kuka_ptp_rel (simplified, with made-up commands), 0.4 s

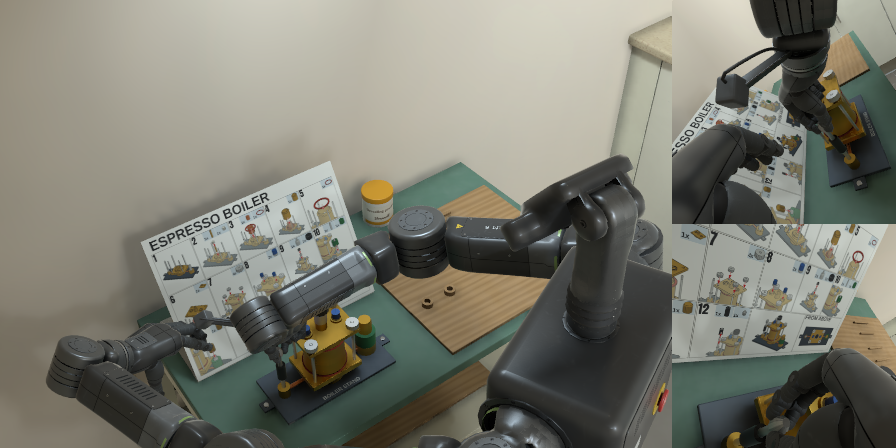R joints 82 -9 -89 58 52 -112 130, 528 33 135, 1 0 -100, 39 -92 0, 6, tips 14 36 124, 24 56 125, 6 57 125, -10 43 55, -22 42 51. L joints 78 23 -45 32 104 -98 -87, 597 195 209, -3 -28 -96, 10 95 -28, 96, tips 15 12 123, 21 -106 124, 4 -106 125, -13 -107 122, -28 -104 102. Torso joints 290. Base. Camera -147 727 1281, 45 -60 -66, -83 -56 -6

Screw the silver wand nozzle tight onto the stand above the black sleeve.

R: PTP_REL {A1 0.20, A2 1.31, A3 -0.70, A4 3.06, A5 -0.57, A6 1.08, A7 -1.94}
R: GRIP(5.6)
R: SET_thumb({thumb_x -4.3, thumb_y -15.9, thumb_z 5.0})
R: SET_index({index_x 1.6, index_y 8.3, index_z 2.6})
R: SET_middle({middle_x 0.3, middle_y 6.9, middle_z 3.3})
